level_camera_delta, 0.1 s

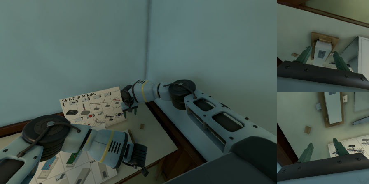R -60 525 469, 1 100 1, -92 1 -39, 66. L -41 606 251, -19 89 41, -92 -1 -40, 72. Base. Camera 667, 0 56 83, 100 0 0

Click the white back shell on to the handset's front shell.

R500500500 L507460484 B500500500
